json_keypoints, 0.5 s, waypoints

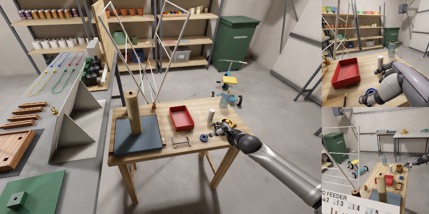R 502 -378 113, 56 52 -65, 69 -73 0, 40, tips 13 3 105, 13 76 106, 6 36 62, -8 34 56. Base. Camera 131 -26 652, 73 -21 -66, -28 -96 0
{"arm": {"points": [435.4, -440.8, 190.3, 481.3, -355.9, 112.8, 522.7, -399.9, 112.8], "thumb": [12.8, 2.9, 105.0], "index": [13.0, 75.6, 105.8], "middle": [5.6, 36.2, 62.5], "ring": [-8.3, 33.8, 55.5]}, "base": [0.0, 0.0, 0.000]}

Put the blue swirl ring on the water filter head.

{"arm": {"points": [425.5, -473.6, 150.5, 476.4, -391.2, 73.5, 515.0, -437.0, 73.3], "thumb": [12.7, 3.0, 105.0], "index": [13.0, 75.8, 105.7], "middle": [5.6, 36.2, 62.6], "ring": [-8.3, 33.9, 55.2]}}
